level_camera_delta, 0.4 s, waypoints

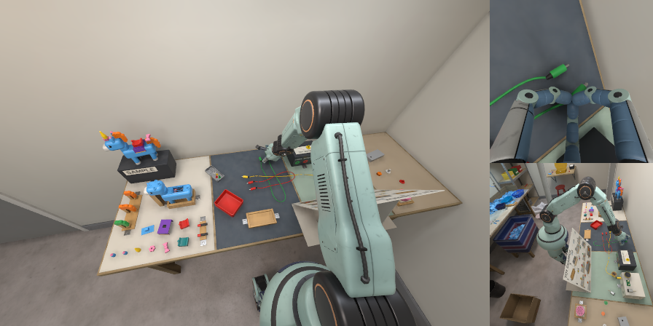R 133 718 623, -17 86 48, 67 -26 70, 3, tips 0 -8 133, 8 5 129, -8 7 133. Base. Camera 748, 0 78 62, 100 0 0

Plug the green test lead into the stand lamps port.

R514486484499499500497t500506496i498498499m508493494 B500500500
